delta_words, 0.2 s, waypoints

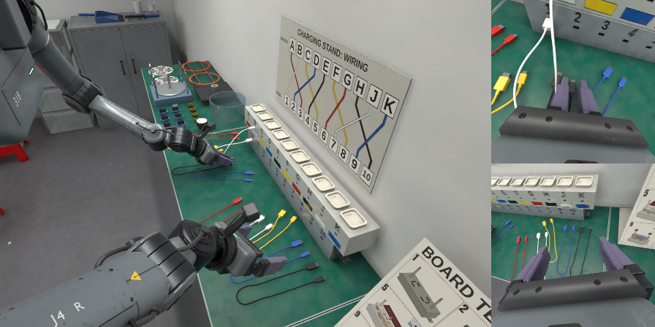R 35 517 385, 58 64 50, 65 0 -76, 94. L -67 687 899, 69 65 31, 41 0 -91, 21. Base. Camera 713, 0 61 79, 100 -1 0

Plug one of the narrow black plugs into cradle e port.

R right 0 L down 7 tipaway 0 B500500500
